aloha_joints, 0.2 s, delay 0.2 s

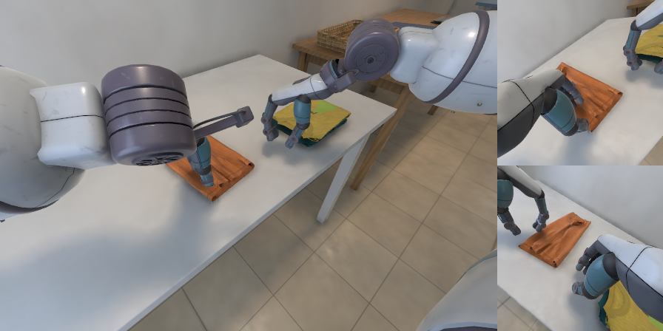R joints 43 90 -4 130 88 -53 22, 582 -329 878, -6 17 -98, 92 39 2, 30, tips 21 33 154, 30 83 154, 6 83 155. L joints 127 26 -88 131 54 -89 101, 574 -117 878, -1 -15 -99, -99 13 -1, 39, tips 21 -29 153, 30 -88 155, 6 -88 155. Torso joints 271. Base. Head -30 46. Camera 250 -40 1220, 60 -35 -72, -50 -86 0
[2.223, 0.448, -1.543, 2.289, 0.934, -1.553, 1.762, 0.32, 0.021, -0.029, 0.153, 0.030, -0.088, 0.155, 0.006, -0.088, 0.155, 0.745, 1.563, -0.067, 2.275, 1.531, -0.925, 0.380, 0.25, 0.021, 0.033, 0.154, 0.030, 0.083, 0.154, 0.006, 0.083, 0.155, 0.271, 0.000, 0.000, 0.000, -0.526, 0.801]

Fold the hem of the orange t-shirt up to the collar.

[2.225, 0.448, -1.545, 2.290, 0.934, -1.553, 1.763, 0.32, 0.021, -0.028, 0.153, 0.030, -0.088, 0.154, 0.006, -0.088, 0.155, 1.020, 1.488, -0.321, 2.276, 1.512, -0.978, 0.380, 0.25, 0.021, 0.033, 0.154, 0.030, 0.084, 0.154, 0.006, 0.083, 0.155, 0.271, 0.000, 0.000, 0.000, -0.526, 0.801]
